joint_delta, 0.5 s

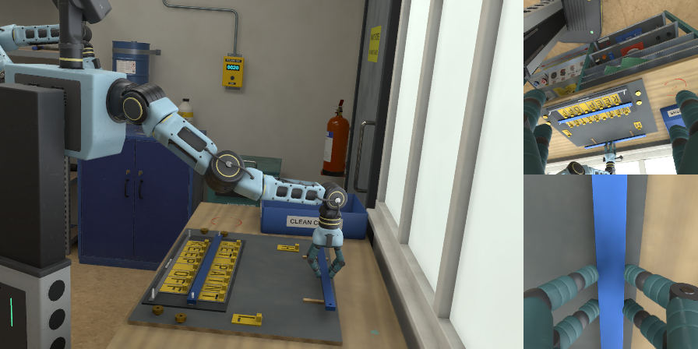R joints 11 51 29 42 35 -83 15, 301 -704 49, 0 0 -100, 40 -92 0, 17, tips 19 -17 130, 19 17 131, -19 17 130, -19 -16 131. L joints 149 66 -114 132 -44 80 64, 303 138 444, -1 -34 -94, 100 0 -1, 112, tips 19 66 131, 19 -66 131, -19 -66 131, -19 66 131. Torso joints 845. Base. Camera -1061 -1124 652, 88 41 -23, 44 -90 7

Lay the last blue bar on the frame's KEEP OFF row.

R237382613977550334531485t500522489i500465479m500467481r500533481 L499500500499499500500500 B500500500
